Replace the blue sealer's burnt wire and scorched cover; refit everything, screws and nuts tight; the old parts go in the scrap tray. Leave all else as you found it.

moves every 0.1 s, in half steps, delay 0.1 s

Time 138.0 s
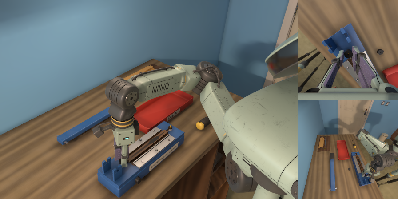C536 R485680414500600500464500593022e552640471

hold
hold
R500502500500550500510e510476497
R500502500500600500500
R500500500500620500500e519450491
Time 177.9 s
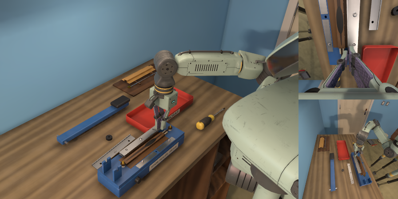C536 R517680458501600499426502568001e606626462

R500490500
hold
hold
hold
R500482500
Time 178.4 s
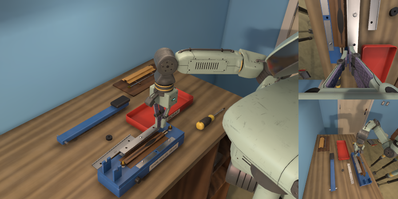C536 R517679458502600499426502568001e606625462

R497464500
R483466507
R462476515501500498500e458478507
R439488520e436478513
R425496522504500498500
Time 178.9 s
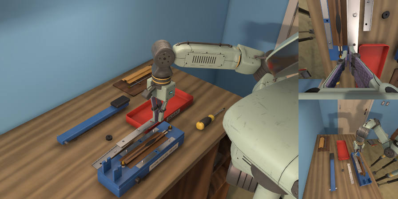C536 R512672460502600499427502568001e598621463

R417500527504500498500
R419500528504500498500e413512522
R419500528e412528523
R419506528504500498500e412524516
R429524523e427518509
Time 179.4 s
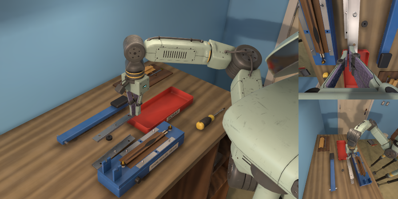C536 R489672467505600501427503568001e573623468

R447548516504500501500
R470568511
R490578503
R500566500
R503548500e504518505
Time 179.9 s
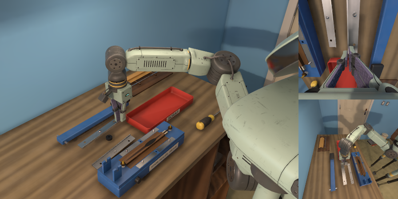C536 R480687470506600503427502568001e567632471

R502534501
R500526500
R500514500
hold
R500500500
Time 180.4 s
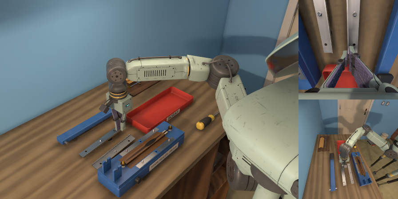C536 R480694470506600504427502568001e567634472

hold
R500500500500500500510
R500498500500500500506
R500492500
R500470500
R501444498
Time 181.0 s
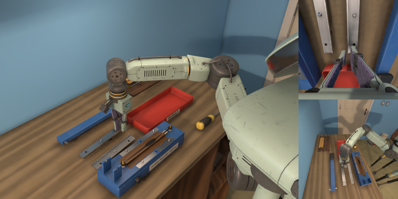C536 R480693470506600504427502568012e567633471

R502428497e501464488
R507426490500500500520e504462488
R523438465499498502500e520466490
R538458436e539474491
R551478416498498503500e549482493
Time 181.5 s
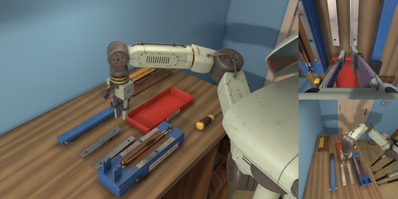C536 R483675465505600503426501567020e571624469

R558494406495498504500e555490495
R560502403495498504500e553494494
R559504404495500504500e547496492
R551502416496500502500
R539502435496500502500
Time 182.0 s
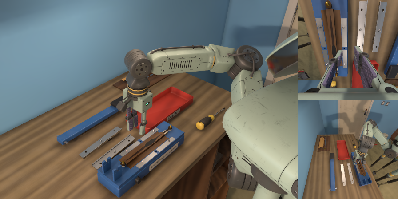C536 R499674440501600501425500567032e585621467

R522502462
hold
hold
hold
R500520500
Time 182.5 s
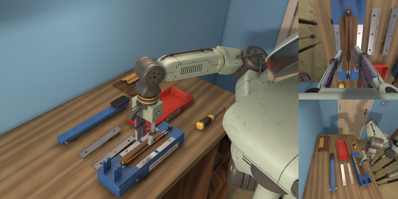C536 R502674434500600500425500567032e586621466

R500540500
R498546499
R500538500
R500520500
R500506500
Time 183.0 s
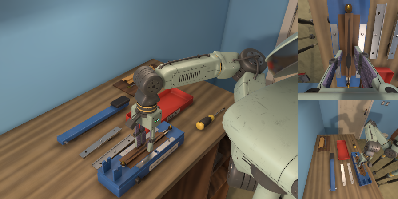C536 R502683434500600500425500566032e586625468

hold
R500500500500498500485
hold
R500500500500500500500
hold
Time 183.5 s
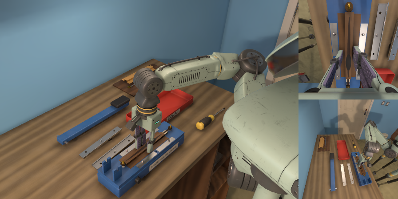C536 R502683434500600500425500566021e586626468

hold
hold
R503484502
R507468507
R505456511
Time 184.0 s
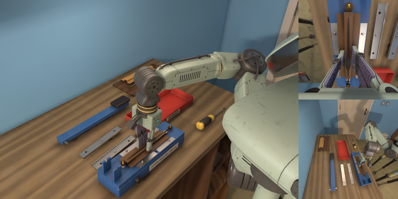C536 R503680434500600500425500566018e587625468

R504456518
R514472549
R524488586e545514495
R531498611e552522496
R533500619e547526497
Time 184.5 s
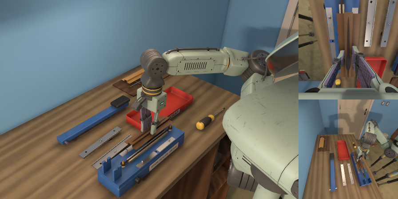C536 R508674451500600499425500566018e596626466

R534500625e538528498
R533500622e528522498
R534500625503502500500e521516498
R533504622e512516501
R530522613e507522505
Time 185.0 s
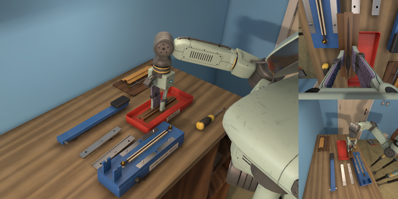C536 R517674485500600499426500567018e603633466

R525542592e503528507
R513556554e503530507
R503558520e504528505
R497536500
hold
